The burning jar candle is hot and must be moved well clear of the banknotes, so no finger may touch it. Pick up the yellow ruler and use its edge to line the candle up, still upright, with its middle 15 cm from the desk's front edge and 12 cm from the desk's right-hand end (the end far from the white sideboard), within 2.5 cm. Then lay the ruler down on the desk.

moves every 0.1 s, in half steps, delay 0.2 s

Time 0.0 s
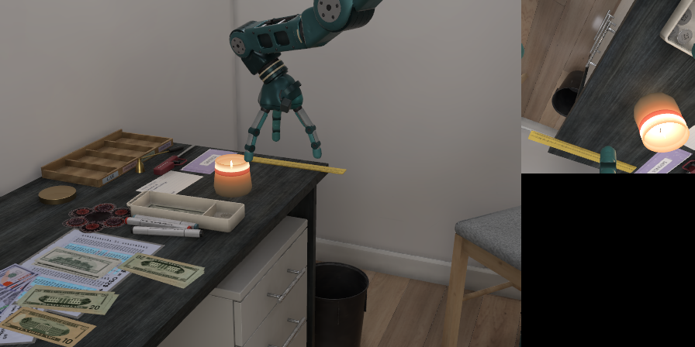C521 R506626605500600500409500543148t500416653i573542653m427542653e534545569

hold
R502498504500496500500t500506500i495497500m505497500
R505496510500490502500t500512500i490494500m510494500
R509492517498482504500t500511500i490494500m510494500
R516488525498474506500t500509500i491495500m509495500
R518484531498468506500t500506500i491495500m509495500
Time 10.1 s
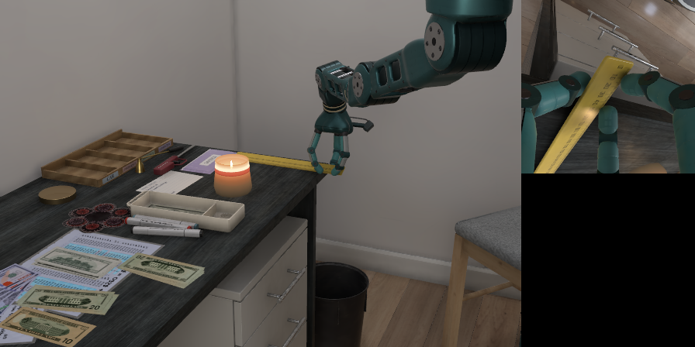C521 R539661663487595472460469414027t500479653i519511653m481511653e556590601

Rt500517494
Rt500516493
Rt500515493
Rt500515493i499499499m501499499
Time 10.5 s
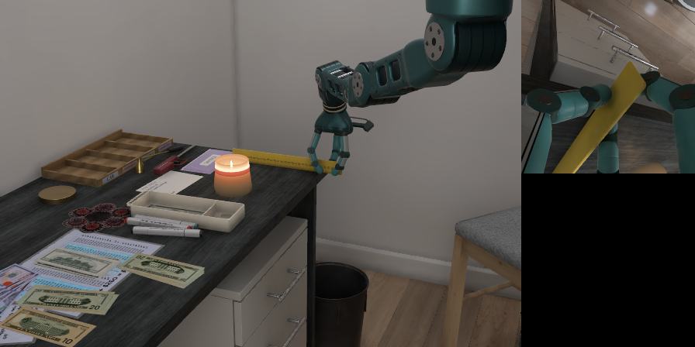C521 R539661663487595472460469414016t500496649i519511653m480511653e556590601

R500492500t500516492i497499499m503498499e500488500
R500476500t500517490i496498498m504498498e500474500
R500460500t500520486i495497497m505497497e500464500
R500450500t500521484i493496496m507496496e502464498
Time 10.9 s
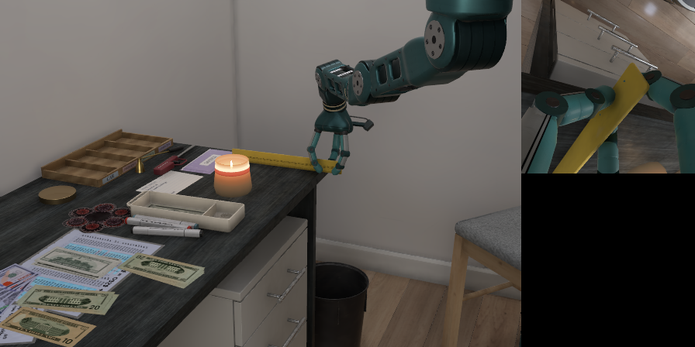C521 R539659664487595472460469414016t500498650i520512653m480512653e556587601

R500452500e502466498
R500460498e502466498
R500462498e502462500
R500458500e500460500
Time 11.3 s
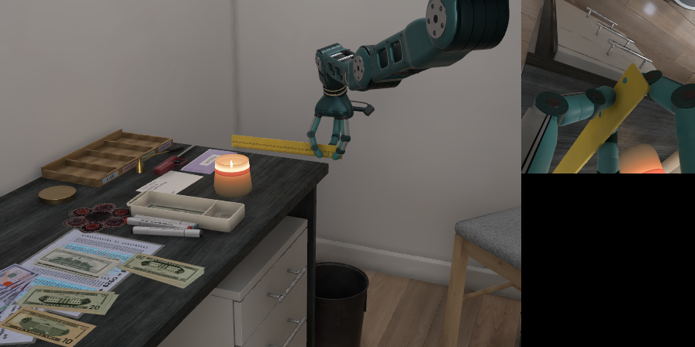C521 R539649663487595472460469414015t500499649i520512653m480512653e556579601

R500460500e500460500
R500464500e500458502
R500476500e500454504
R500490500e500474502
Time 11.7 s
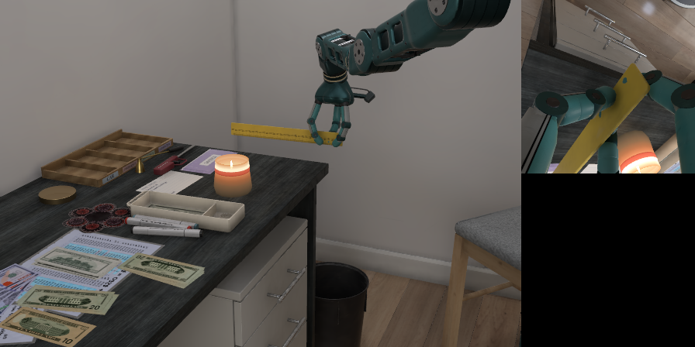C521 R539640663487595472460469414015t500499649i520512652m480512653e556570601

hold
hold
hold
R500498498
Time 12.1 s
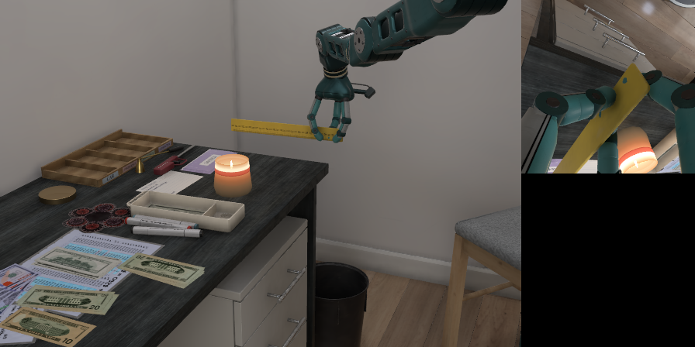C521 R539639663487595472460469414015t500499649i520512652m480512653e556567601

R493494488502500500500
R484492477504500498500
R473488460508502497500
R466484444510502495500
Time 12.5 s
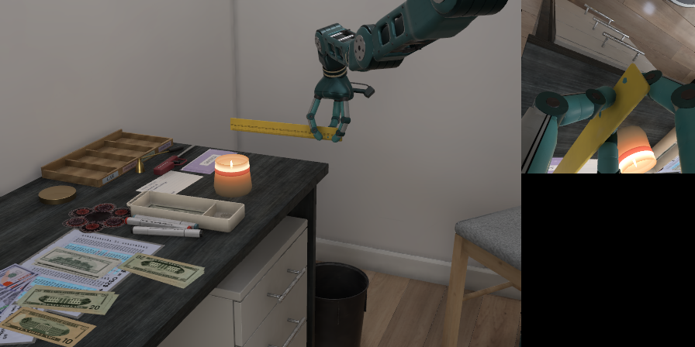C521 R537638661488596474459471413015t500499649i520512652m480512653e556574598

R459482431512502493500
R450478419514504493500
R446478410514504493500
R443480408514504493500
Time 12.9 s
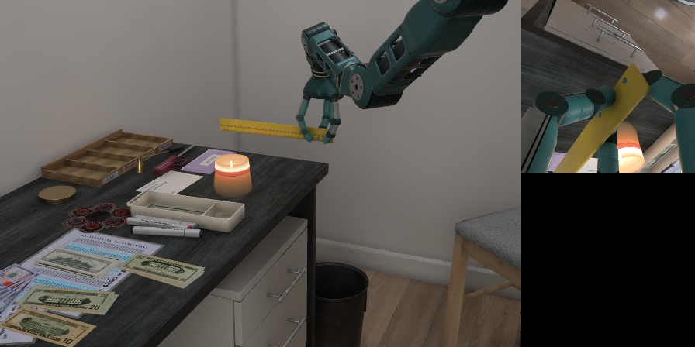C521 R527633644492599485456483412015t500499649i520512652m480512653e552591583

R441482406515504491500
R441486406515504491500
R441490408515504491500
R442492410513504491500
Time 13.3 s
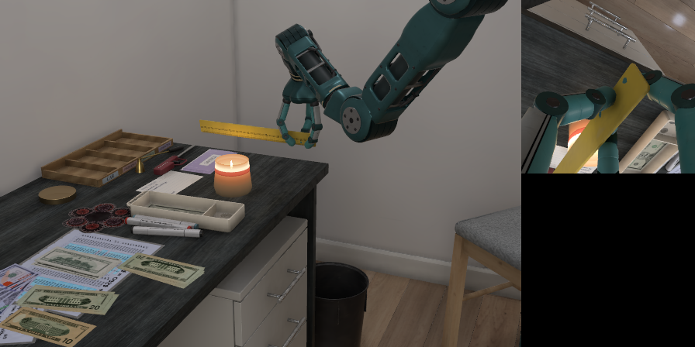C521 R516630627497600496453496412015t500499649i520512652m480512653e546601566

R448500417512502493500
R459512435510502495500
R471522454506502496500
R484528473
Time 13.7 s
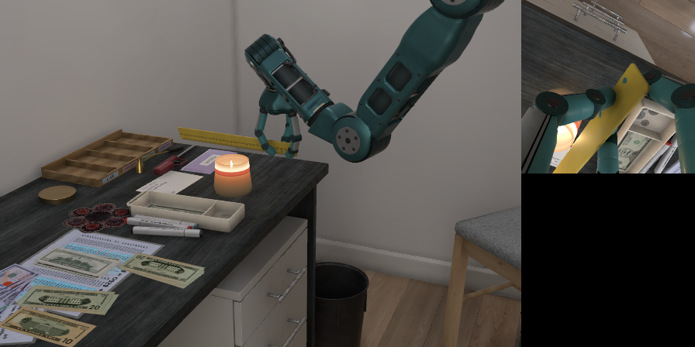C521 R505630609503600507451507413015t500499649i520512652m480512653e541604554

R493524488500500500500
R498512496
hold
hold
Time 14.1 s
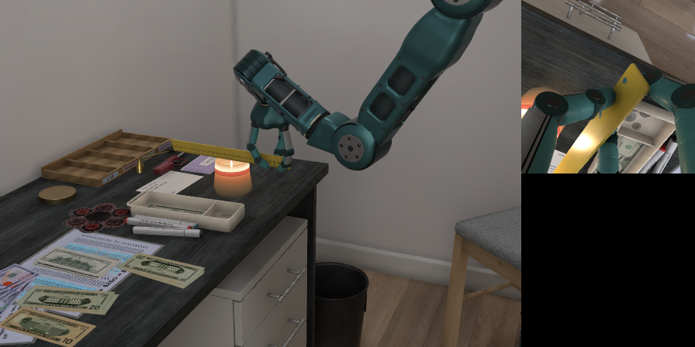C521 R503635606504600508451509414015t500499649i520512652m480512653e541605551

R500510500
R500526500
R500548500
R500566500502500502500
R500570500
